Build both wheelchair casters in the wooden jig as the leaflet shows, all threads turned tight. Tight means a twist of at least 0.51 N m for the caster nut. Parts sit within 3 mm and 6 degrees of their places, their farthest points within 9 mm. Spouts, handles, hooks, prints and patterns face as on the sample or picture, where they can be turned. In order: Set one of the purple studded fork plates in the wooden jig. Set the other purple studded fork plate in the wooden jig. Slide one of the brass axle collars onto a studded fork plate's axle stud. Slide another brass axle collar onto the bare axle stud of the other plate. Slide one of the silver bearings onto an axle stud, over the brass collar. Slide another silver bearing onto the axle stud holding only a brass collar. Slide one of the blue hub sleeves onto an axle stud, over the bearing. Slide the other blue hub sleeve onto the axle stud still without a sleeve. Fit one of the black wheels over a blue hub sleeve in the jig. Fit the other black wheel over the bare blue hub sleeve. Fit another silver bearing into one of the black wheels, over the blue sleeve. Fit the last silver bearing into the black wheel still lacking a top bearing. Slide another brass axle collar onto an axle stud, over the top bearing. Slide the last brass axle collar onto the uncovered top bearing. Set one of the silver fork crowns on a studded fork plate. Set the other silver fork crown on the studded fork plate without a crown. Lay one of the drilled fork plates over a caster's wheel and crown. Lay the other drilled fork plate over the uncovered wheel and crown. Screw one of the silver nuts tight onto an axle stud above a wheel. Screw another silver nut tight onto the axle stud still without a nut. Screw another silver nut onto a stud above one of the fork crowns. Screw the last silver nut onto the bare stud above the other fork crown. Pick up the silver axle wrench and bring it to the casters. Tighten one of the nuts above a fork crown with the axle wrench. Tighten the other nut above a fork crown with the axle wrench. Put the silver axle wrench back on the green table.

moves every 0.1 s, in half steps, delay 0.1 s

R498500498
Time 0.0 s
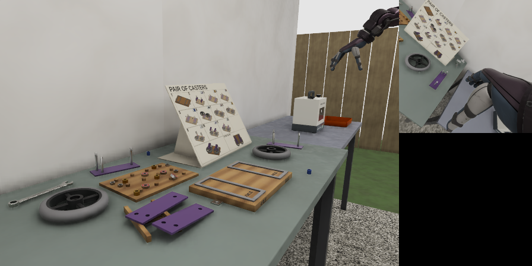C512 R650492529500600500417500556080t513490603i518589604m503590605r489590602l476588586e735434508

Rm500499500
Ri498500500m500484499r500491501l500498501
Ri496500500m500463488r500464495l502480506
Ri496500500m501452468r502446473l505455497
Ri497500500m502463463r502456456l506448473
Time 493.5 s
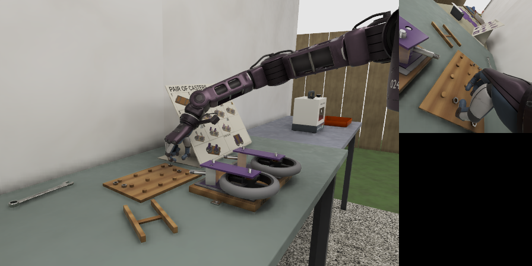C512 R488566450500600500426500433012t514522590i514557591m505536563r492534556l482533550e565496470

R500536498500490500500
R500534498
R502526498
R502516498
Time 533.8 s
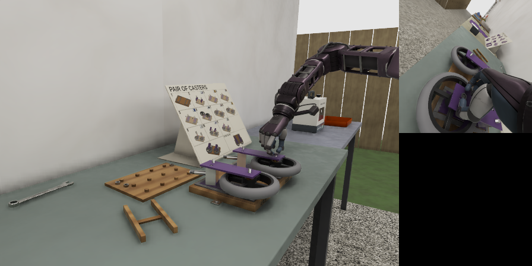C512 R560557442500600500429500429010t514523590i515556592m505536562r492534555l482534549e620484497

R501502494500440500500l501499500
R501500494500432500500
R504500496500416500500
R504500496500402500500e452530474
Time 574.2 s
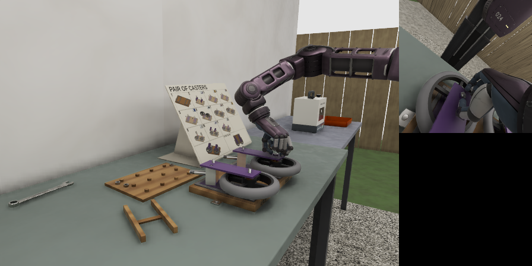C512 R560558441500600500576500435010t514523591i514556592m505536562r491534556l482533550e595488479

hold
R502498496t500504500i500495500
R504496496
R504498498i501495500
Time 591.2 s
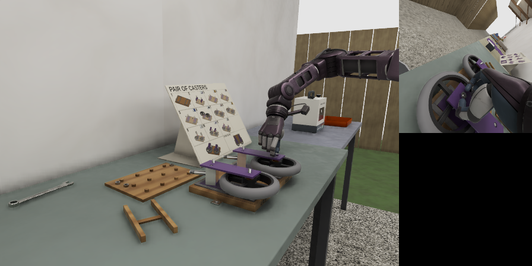C512 R560558442501600500456500410010t514523591i515555592m505536563r492534556l482533550e619489497

hold
hold
hold
R502498498500500502500t500505500i500495500
hold
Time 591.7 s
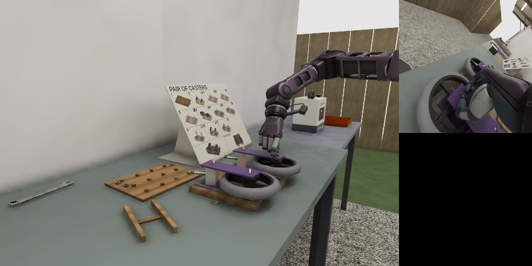C512 R560558442501600500459500409010t514523591i515555592m505536563r492534556l482533550e618490497

R502500498i500495500
Rt500499500i501495500
Rt500497499i501495500
Ri501495500
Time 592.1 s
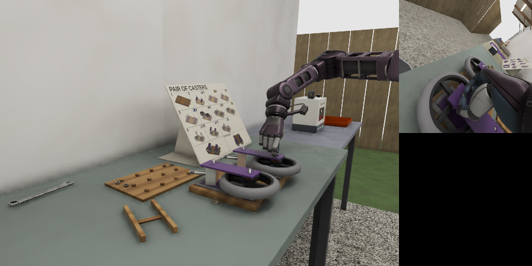C512 R560558442500600500459500409004t514526591i515550592m505536562r492534556l482533550e619490497

Rt500501499i500499499
R502500498502504500500t500504499i500497498m500500498r500500498l500500499
R502502500502522500500t501507498i501495496m500500497l500500498
R502500500500542500500t501506498r500500497l501500498
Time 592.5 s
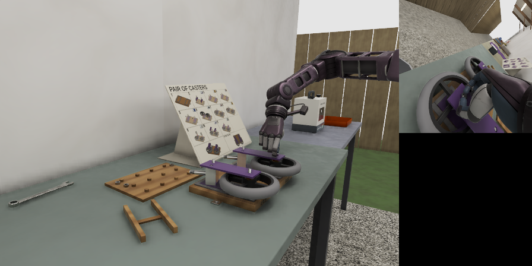C512 R560558441500600500458500409004t514525590i516548592m505536562r492534555l482533550e619490497

R502500500500548500500t501507498i501493497m500500497l501500498
R502498500500544500500i501492496m500500497r500500498l501500498e512486505
R502500500500542500500i501492496r500500498l500500498
R502502500500542500500m500500497r500500498l500500498
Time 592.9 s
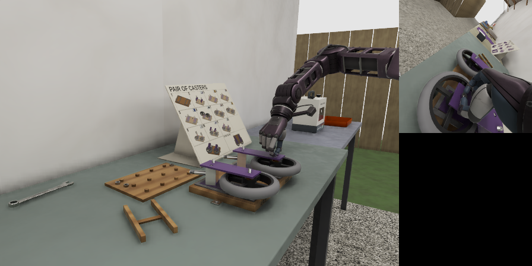C512 R560558442500600501433500425003t513526590i515548592m505536558r492534553l483533548e621486498

R502502500500544500500
R502502498500548500500t504506497m500500497r500500498l500500498
R502502500500556500500
R502500500500562500500
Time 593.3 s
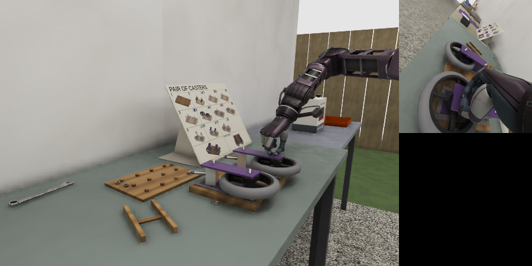C512 R560558442500600500414500449003t512526590i515548592m505537555r492534550l483533546e622489499

R504500500500574500500m500501499r499501498l500501499
R504500498500584500500e464522483
R504502498500594500500e439502469
R504502498500594500500
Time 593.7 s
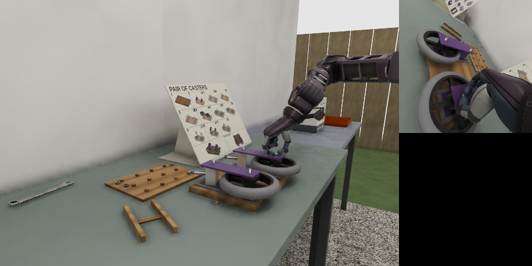C512 R560558442500600500400500497003t514527589i515548592m505537553r492534548l482533544e619495498

R504502498502562502500
R502502498502526500500m500500499r500501499l500501499
hold
hold
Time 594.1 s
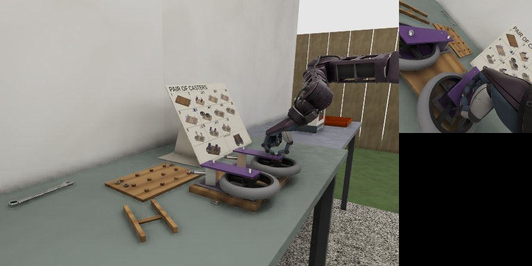C512 R560558443499600500409499541004t513526590i515548592m505537553r491535548l482534543e610496493

hold
Rt502503499i501496498
Rt499500500i500499500
Rt500498500i500502500
Rt500495500i500505500
Rt500491501i499510499m500500503r500500501l500500501
Rt501495500i499509499m500499506r500498503l501498502
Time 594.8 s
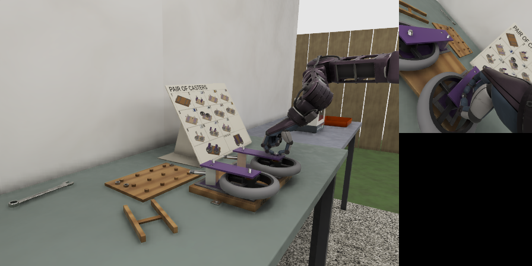C512 R560558443499600500409499541007t513524590i515550592m505537552r491535547l482535543e610496493

R502500498t501499500i499505499m500498506r500499505l500499504
Rm500499506l500499503
Rm500500504r500500502
Rm500501503r500500502l500500501
